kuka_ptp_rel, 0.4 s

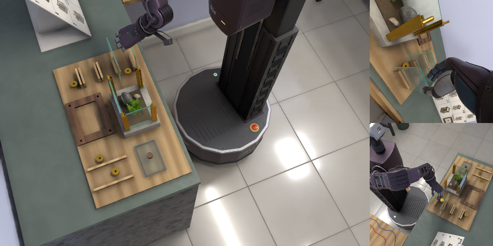R joints 133 11 -132 128 80 -73 97, 419 -83 989, -8 -47 -88, 100 1 -9, 22, tips 13 22 105, 18 57 105, 3 57 105, -10 57 102, -23 59 92. Torso joints 634. Base. Camera 690 669 2066, -23 -34 -91, -85 52 2

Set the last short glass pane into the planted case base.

PTP_REL {A1 -1.07, A2 -0.12, A3 -0.63, A4 0.42, A5 -1.42, A6 0.02, A7 1.28}
GRIP(22.1)
